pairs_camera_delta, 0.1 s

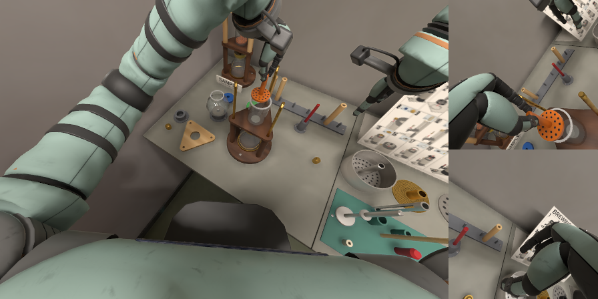R 336 -104 356, 1 44 90, 80 -54 26, 30, tips 13 10 104, 13 68 105, 5 37 62. L 93 -164 323, 2 44 90, -74 61 -28, 2, tips 14 -29 105, 13 -48 106, 5 -37 54. Base. Head 4 55. Camera 1320, -1 -43 -90

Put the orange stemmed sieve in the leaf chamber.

R: position x=+0 y=+0 z=+0 grip=-1 thumb thumb_x=+0 thumb_y=+0 thumb_z=+0 index index_x=+0 index_y=-1 index_z=+0 middle middle_x=+0 middle_y=+0 middle_z=-1 | L: position x=+1 y=+4 z=+4 rotation rx=-0.4 ry=+0.5 rz=+0.4 grip=-1 thumb thumb_x=+1 thumb_y=-8 thumb_z=-2 index index_x=+1 index_y=+8 index_z=-2 middle middle_x=+0 middle_y=+0 middle_z=+0 | base forward=+0 left=+0 turn_left=+0.0
